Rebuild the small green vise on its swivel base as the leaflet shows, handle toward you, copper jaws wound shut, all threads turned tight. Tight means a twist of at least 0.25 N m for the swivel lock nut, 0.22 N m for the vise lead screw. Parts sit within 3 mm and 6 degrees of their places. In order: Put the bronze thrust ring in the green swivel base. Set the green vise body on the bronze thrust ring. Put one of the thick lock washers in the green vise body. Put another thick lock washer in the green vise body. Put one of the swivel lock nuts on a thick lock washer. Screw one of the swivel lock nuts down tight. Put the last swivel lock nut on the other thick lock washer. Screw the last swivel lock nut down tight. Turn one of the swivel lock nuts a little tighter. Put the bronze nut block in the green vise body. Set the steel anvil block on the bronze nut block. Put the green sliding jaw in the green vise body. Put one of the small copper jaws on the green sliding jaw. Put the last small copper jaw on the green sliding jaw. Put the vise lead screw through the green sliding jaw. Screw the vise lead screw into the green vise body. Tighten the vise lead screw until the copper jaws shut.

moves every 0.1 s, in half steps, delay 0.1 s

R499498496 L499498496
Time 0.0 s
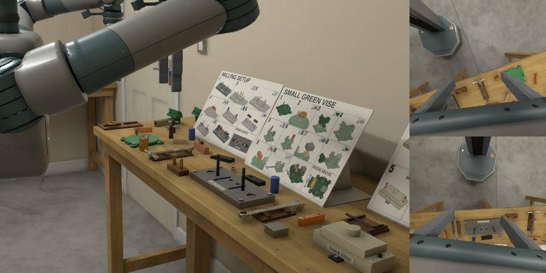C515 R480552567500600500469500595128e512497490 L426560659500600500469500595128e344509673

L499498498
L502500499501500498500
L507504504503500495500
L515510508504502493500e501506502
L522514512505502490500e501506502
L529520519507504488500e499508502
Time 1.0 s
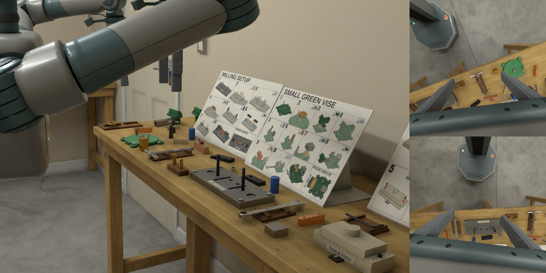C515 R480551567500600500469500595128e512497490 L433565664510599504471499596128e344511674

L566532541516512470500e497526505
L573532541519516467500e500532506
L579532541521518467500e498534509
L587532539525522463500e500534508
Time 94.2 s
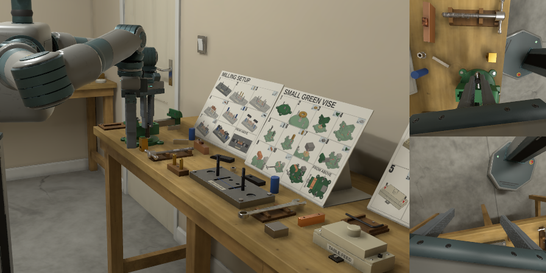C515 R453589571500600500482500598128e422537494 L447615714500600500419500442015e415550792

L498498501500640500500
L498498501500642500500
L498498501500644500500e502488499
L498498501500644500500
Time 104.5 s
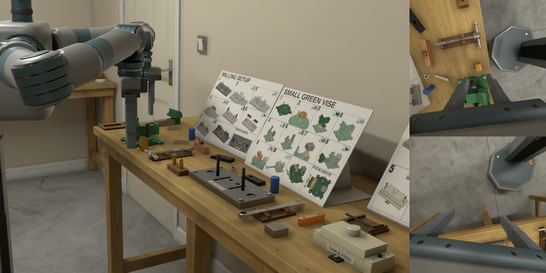C515 R453589571500600500482500598128e422537494 L445602697500600501412500452050e428531781

L498590494
L496560501
L496532501
hold
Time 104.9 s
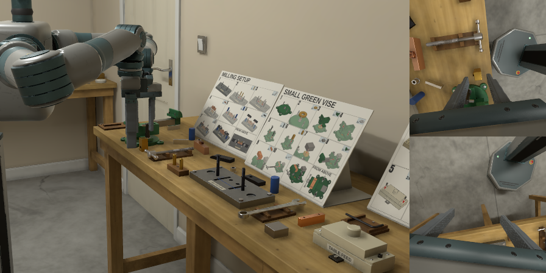C515 R453589571500600500482500598128e422537494 L445615696500600500414500449050e431541779

hold
hold
L499502502500500500487
L499510502
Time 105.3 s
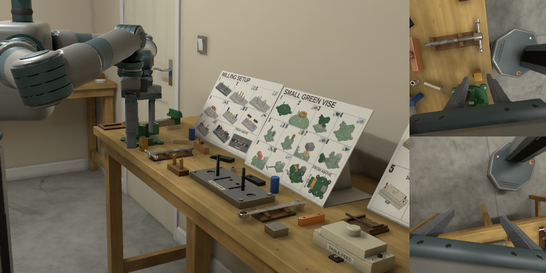C515 R453589571500600500482500598128e422537494 L445616695500600500414500449050e430542779

L498520501
L496530501
L496534501
L498532501
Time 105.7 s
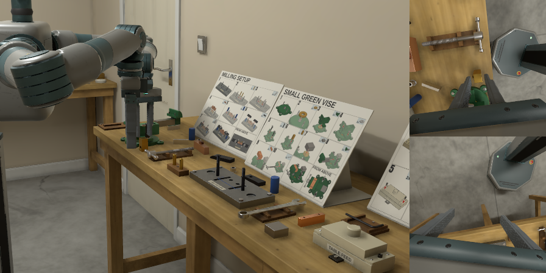C515 R453589571500600500482500598128e422537494 L445620696500600500414500449037e430544779

L498526501
L498518501
hold
hold
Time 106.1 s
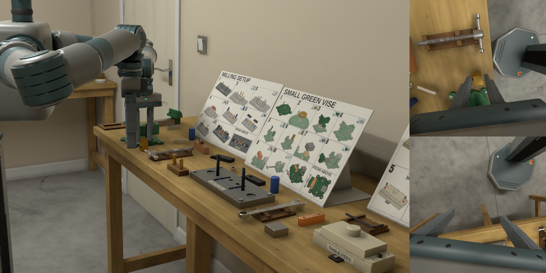C515 R453589571500600500482500598128e422537494 L445624695500600500414500449037e430547779

L499500502500500500463
hold
hold
hold
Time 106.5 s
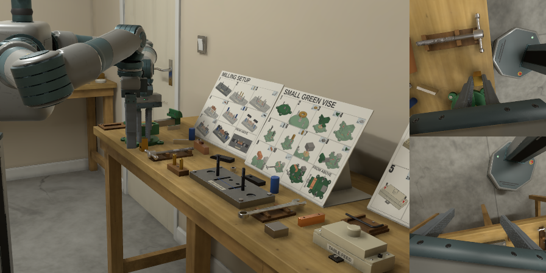C515 R453589571500600500482500598128e422537494 L445624695500600500414500449024e430548779

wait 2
L497482503
L496462501
L498430501
Re502500501 L498402501e501432502
L498380507e495416504
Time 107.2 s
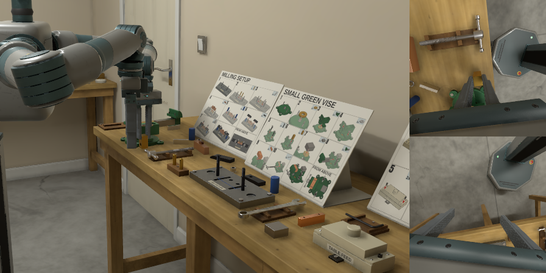C515 R453589571500600500482500598128e422537494 L445620696500600500414500449024e430545779

L499370517e483410513
L501376539
L502390564
L505418594
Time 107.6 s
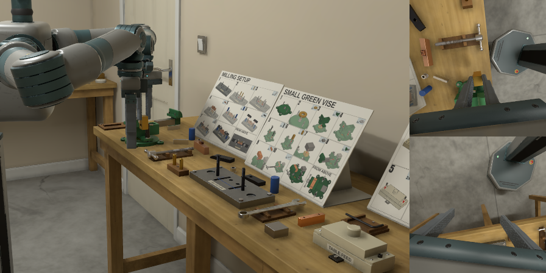C515 R453589571500600500482500598128e422537494 L446601698500600500414500449024e428532781

L507446615
L509476629
L510500631e399516574
L508534612e415528559
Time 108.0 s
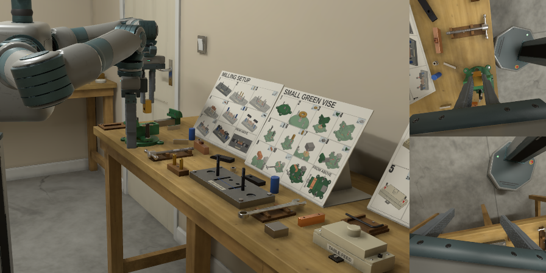C515 R453589571500600500482500598128e422537494 L447591714500600499414499449024e415528793

L507560586e437534542
L501568552
L500558527
L499536511
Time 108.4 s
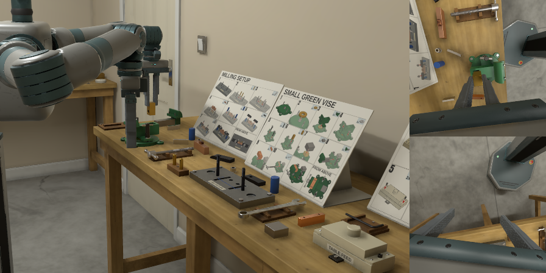C515 R453589571500600500482500598128e422537494 L449598729500600499414499449024e403533801

hold
hold
hold
hold
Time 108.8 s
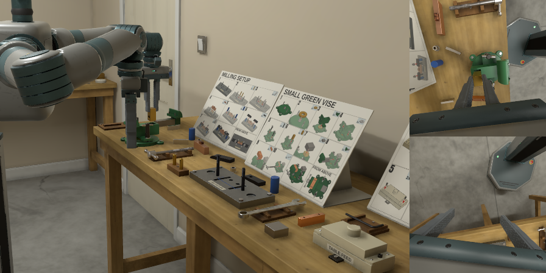C515 R453589571500600500482500598128e422537494 L449603731500600500414500449024e402535801

L498498499
L498502499
L498506499
L498510501
L498512501499502498500
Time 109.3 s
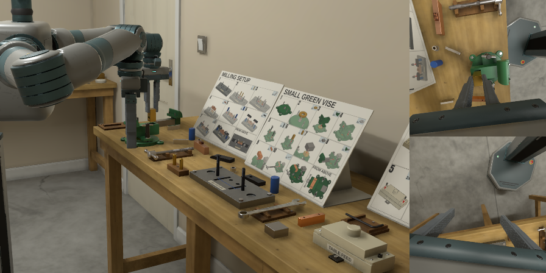C515 R453589571500600500482500598128e422537494 L449604730500600500414500449024e402536801

L500512500
L498512501
L498512499
L498512499
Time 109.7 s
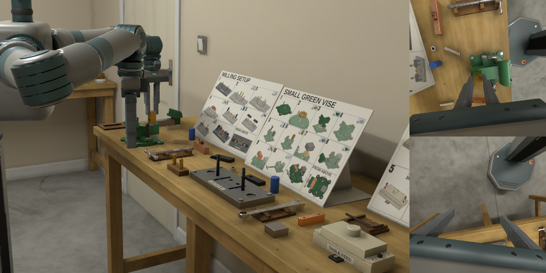C515 R453589571500600500482500598128e422537494 L449606730500600500413500450024e402537801

L498514501
L498514501
L498512501
L498512501
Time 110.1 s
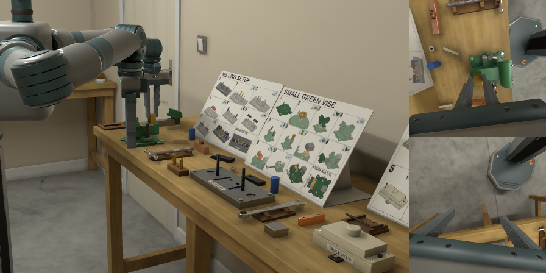C515 R453589571500600500482500598128e422537494 L449609730500600500413500450024e402538802

L498512501
L498512501
L498512501
L498512501
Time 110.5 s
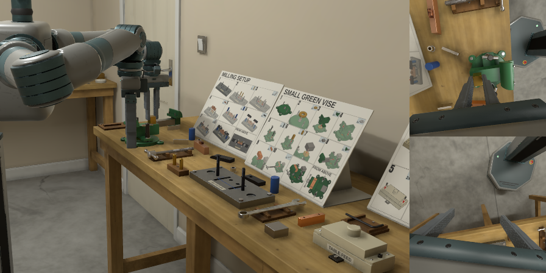C515 R453589571500600500482500598128e422537494 L449611730500600499413500450024e402540802

L498512501
L498512501
L498512501
L498512501
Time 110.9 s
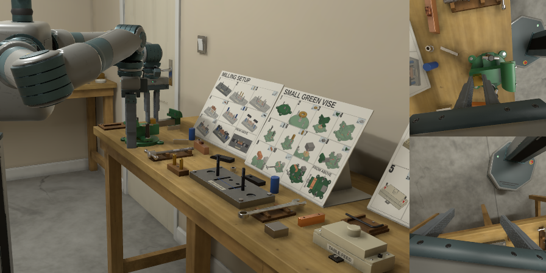C515 R453589571500600500482500598128e422537494 L449614730500600499413500450024e402541802

hold
hold
hold
L498502501500500500510
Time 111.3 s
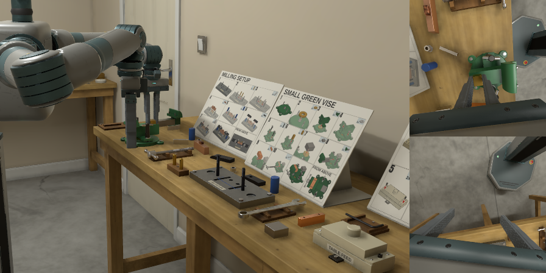C515 R453589571500600500482500598128e422537494 L449615730500600500413500450024e402542801

hold
hold
hold
R503500497500502500460 L498492501
R519504492499508498460 L497476503
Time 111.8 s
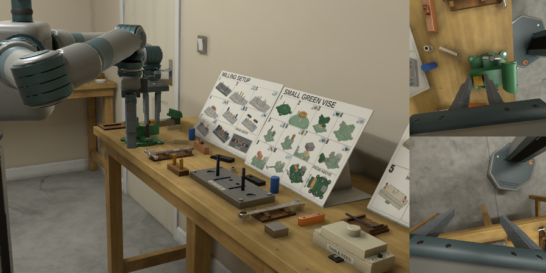C515 R453589571500600500482500598128e422537494 L449615730500600500413500450034e402542801

R540512482501516496460 L494456514
R569522471500528494476 L485438542
R592530458500536492500 L477426571
R609536451499542490500 L470422597e409464538
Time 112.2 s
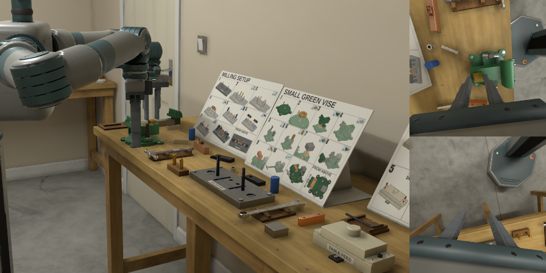C515 R459591569501600500489500599064e421537494 L449610733500600500413500450034e400540803

R620538448499546490500 L467420606
R625538444498548488500 L466422608
R627540441498550488500 L469430599
R627540441496550487500 L474444581
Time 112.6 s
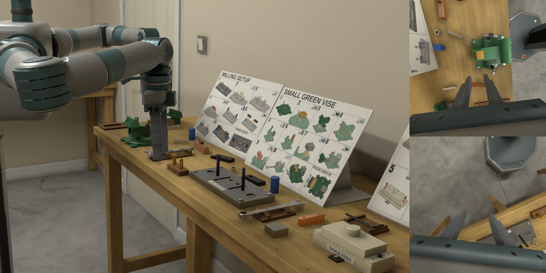C515 R477597561505600499513500599064e422540494 L444598748501600499413500450034e384535809

R627540441496550487500 L481460556
R627540441494548487500 L488476531
R627540441495548489500e551512533
R627540441495548489500e558510539
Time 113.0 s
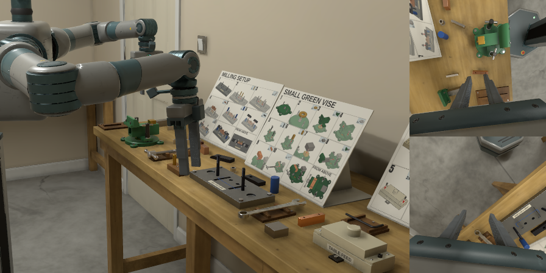C515 R497604551510599495539500592064e428542497 L441590759500600499413500450034e375533812

R626540439495550489500e558510541
R626538439492550488500
R624538440490550488500
R625536442490548488500
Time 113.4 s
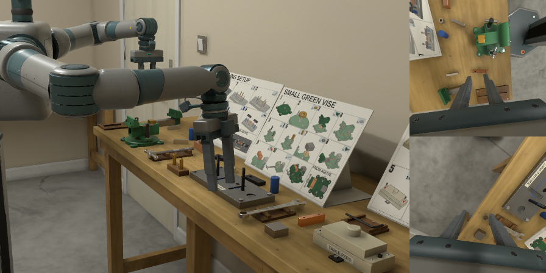C515 R517611542512599490562501578064e437544503 L441590759500600499413500450034e374533812

R622538441491548490500
R618536442491546490500
R602536451491542492500
R575536463492530494500
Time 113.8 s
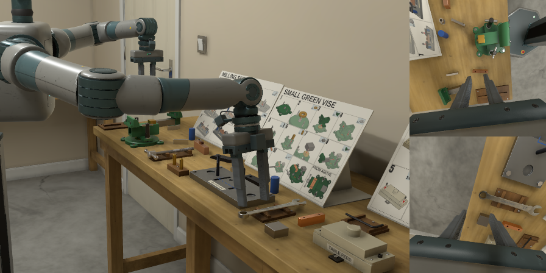C515 R537617532512598482581501559064e449547514 L441590759500600500413500450034e374534812

R546532478494520495500
R524520489 L496498501
hold
hold
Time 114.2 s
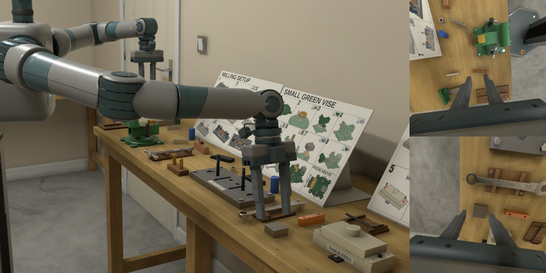C515 R547623527511597477588501547064e456550523 L441590759500600500413500450034e374534812

hold
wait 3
L499498498
hold
hold
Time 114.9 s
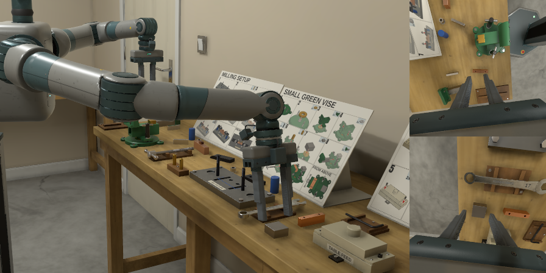C515 R547623527512597477588501547064e456550523 L441590760500600500413500450034e374534812

hold
R499508498500502500495
R503520497
R504532499
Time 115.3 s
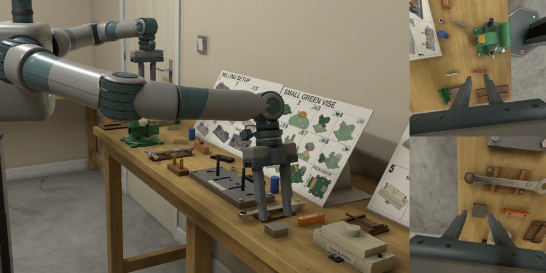C515 R547624527512597477589500546059e456550523 L441590759500600500413500450034e374534812

R504540499
R500538500
R500530500
R498518499
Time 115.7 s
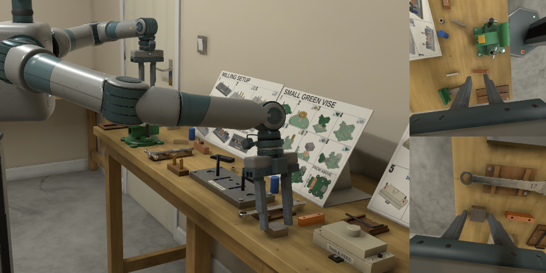C515 R548630527511597477589501546059e457553525 L441590759500600500413500450034e374534812

hold
hold
R498500501499500498460
R498498501500500500460
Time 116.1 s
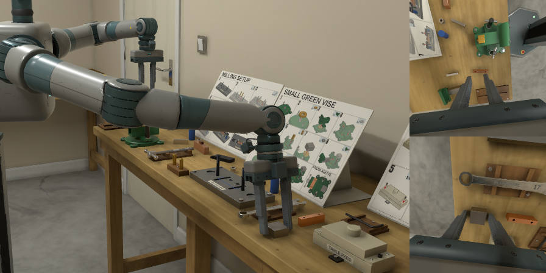C515 R548632527511597477589501546059e458554525 L441590759500600500413500450034e374534812

R498498501500500500460
R498498499500500500490
R498498499500500500490
R498498499500500500490
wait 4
R498478501
R498456501
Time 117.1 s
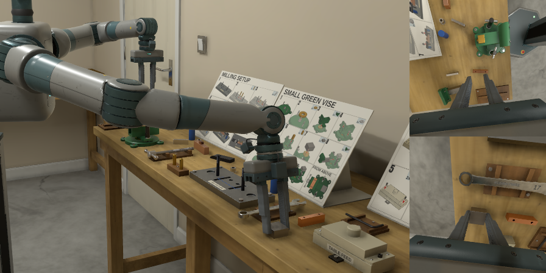C515 R548632527511597477589501546042e457554525 L441590759500600499413500450034e374534812

R498418501
R497390503
R491368513
R485362527500504500500
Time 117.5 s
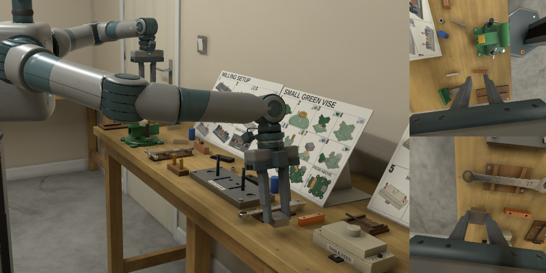C515 R548622527511597477589501546042e457550524 L441590759500600500413500450034e374534812

R470374553500520500500
R456396578500536500500
R443428603500550500500
R433456618500558500500
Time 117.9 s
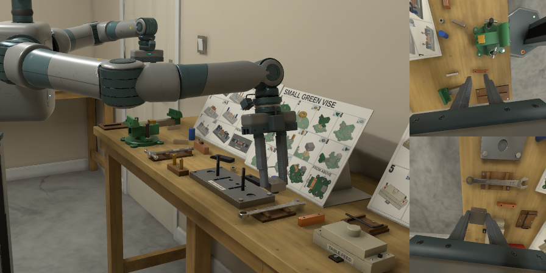C515 R545603533510597476592500539042e457542523 L441590759500600500413500450034e374534812

R428478628501562502500
R427490632501562502500e530490543 Le506500498
R427496634501562502500e531472547 Le506500498
R425498635500560500500e531464549
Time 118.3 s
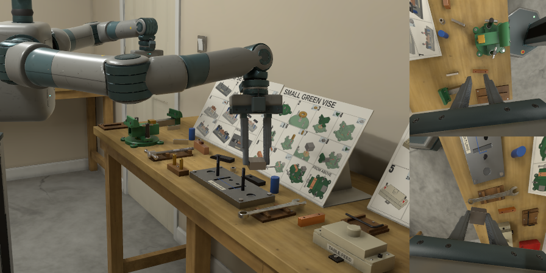C515 R535597553502597474600500507042e460540527 L441590759500600500413500450034e374534812

R424498636501560502500e531454553
R424500636501560502500e532454559 Le504494499
R425500635501560502500e531458562
R425498635501560502500e532474564 L498498499
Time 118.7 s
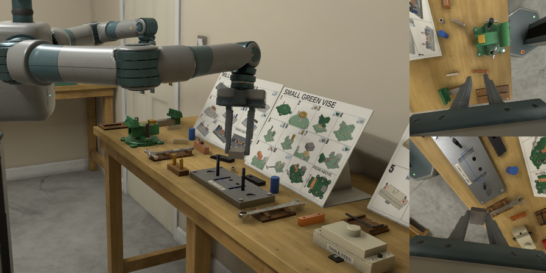C515 R524597574494597475597500475042e464533534 L441590759500600500413500450034e374533812

R426500637501560502500e533486569
R426498637500562500500
R426500637500562500500
R426498637500560500500
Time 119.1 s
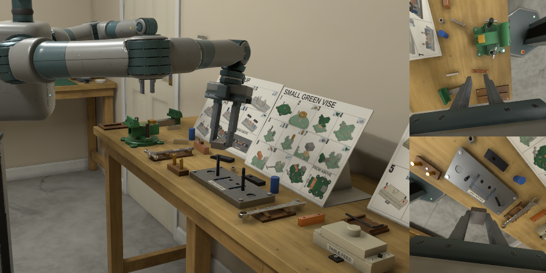C515 R513597596486596478583500445042e469529544 L441590759500600500413500450034e374533812

R426500637502560501500
R426498637502560501500
R428498636502560501500
R428498636500560500500
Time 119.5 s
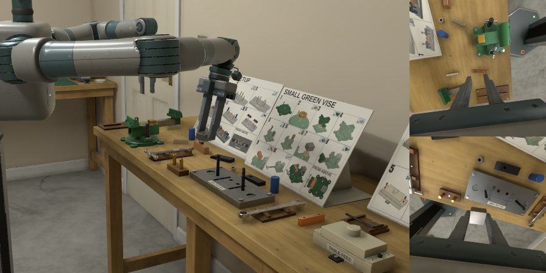C515 R502597618479597484561500421042e473530554 L441590760500600499413500450034e374533812

R430498636500560500500
R430498636500560500500e518496580
R430498636502560501500
R430498636502560501500
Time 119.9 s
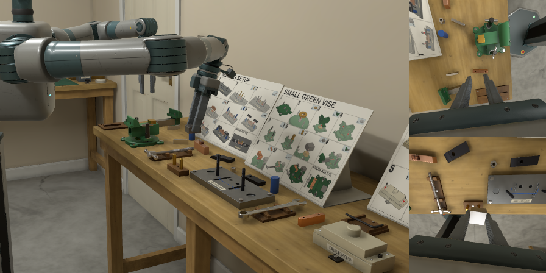C515 R491597640475597491532499405042e477530566 L441590760500600499413500450034e374533812

R430498636502560499500
R432496635500560500500
R432496635500558500500
R432496635502558499500
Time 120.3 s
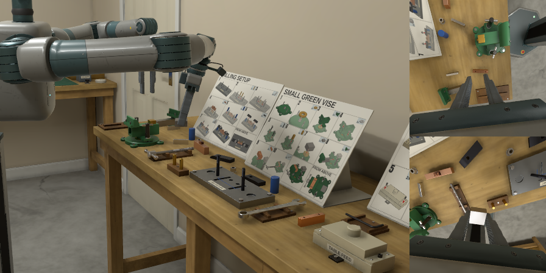C515 R481597662474597500499500400042e479529579 L441590760500600499413500450034e374533812

R434498635502560499500
R434498635502560499500
R433498633502560501500
R433496633502560499500
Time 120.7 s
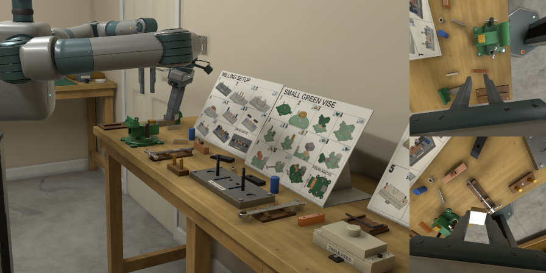C515 R471598684476597508467500405042e479528594 L441590760500600499413500450034e374533812

R434496635502560499500
R436496634502560499500
R436496634502560499500
R437500632502558499500
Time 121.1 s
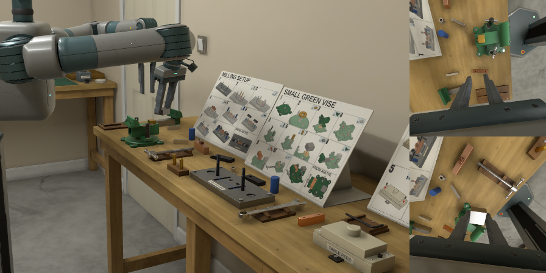C515 R461598706480597516438500421042e477525610 L441590760500600499413500450034e374533812

R440514622502554499500
R448530605502548499500
R463542572502534499500
R480546539
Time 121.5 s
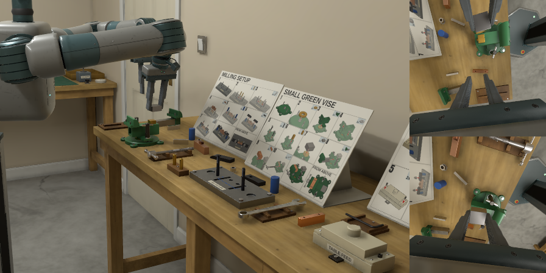C515 R451600726486597521418500443042e471523628 L441590760500600499413500450034e375533812

R491534513
hold
R498506499
hold
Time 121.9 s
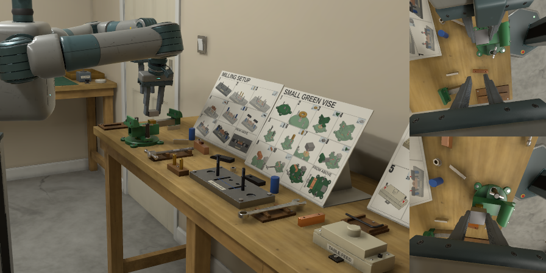C515 R449606731487597523413500450042e470526633 L441590760500600499413500450034e375533812

R498498499
hold
hold
hold
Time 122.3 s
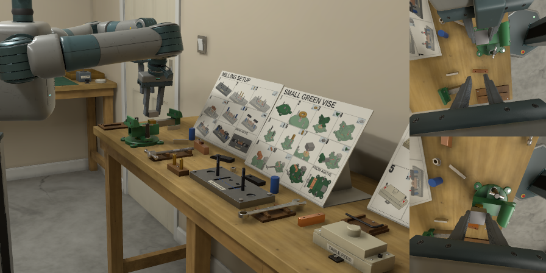C515 R449606731488597523413501450042e470526633 L441590760500600499413500450034e375533812

R498496494
R498496494
hold
R499496496
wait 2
R499498496
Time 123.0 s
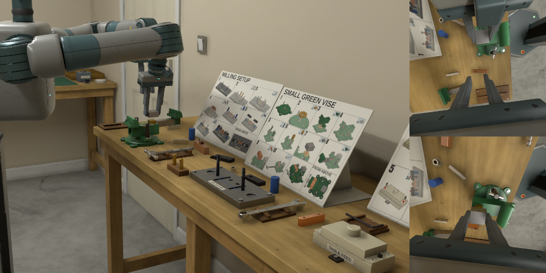C515 R449606731488597523413501450042e470526632 L441590760500600499413500450034e375533812

R499504496
R499508496
R499512496
R499512496500502500500
R499512496
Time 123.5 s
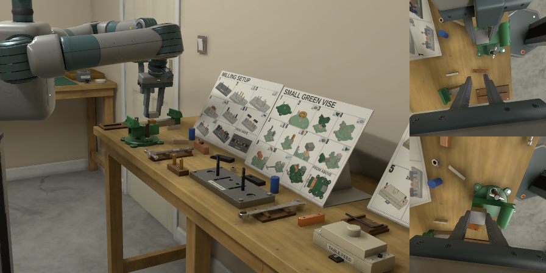C515 R449608731488597523413501450042e470527632 L441590760500600499413500450034e375533812

R499512496
R499512496
R497512497
R497512497
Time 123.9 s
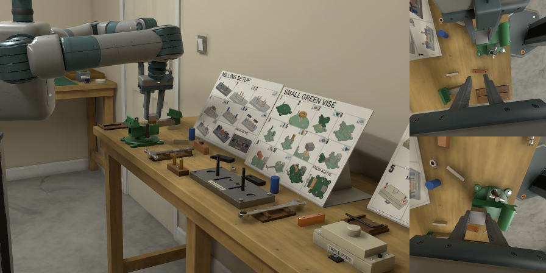C515 R449610731488597523413500451042e470528632 L441590760500600499413500450034e375533812

R499514496
R499512496
R499508496
hold
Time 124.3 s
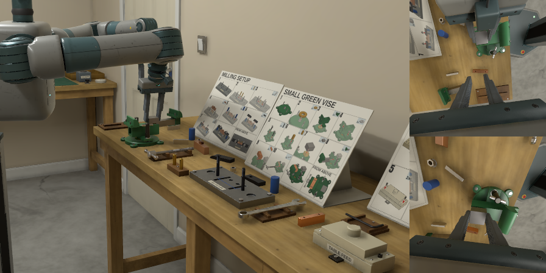C515 R449613731488597523413500451042e470530633 L441590760500600499413500450034e375533812

hold
hold
R499498496500500500510
hold
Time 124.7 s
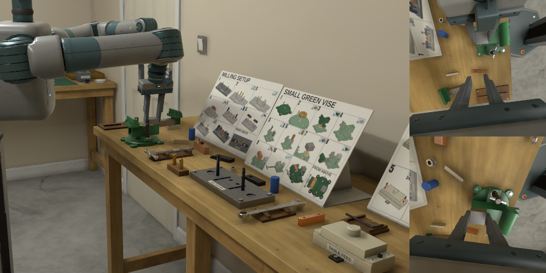C515 R449613731488597523413500451042e470530633 L441590760500600499413500450034e375533812

R499494498 L500498500502502499540
R498478499 L506504513502512499540
R498462494500496500500 L515512529500528500540
R505454469499474498500 L527522555500550500523
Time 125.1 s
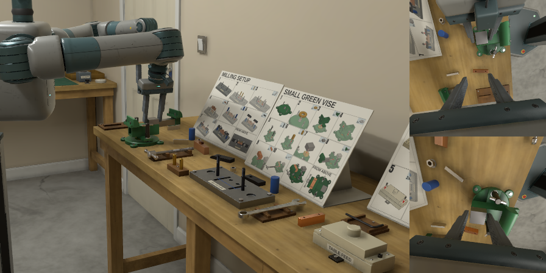C515 R449613730487597523413500451052e470530632 L441590760500600500412500452073e375533812

R513458440498450499500 L539530576500568500500
R519468411497428497500 L546536591502582499500
R523476395495414497500 L552540597502588499500
R525482386496406495500 L551542602502592499500e506510498
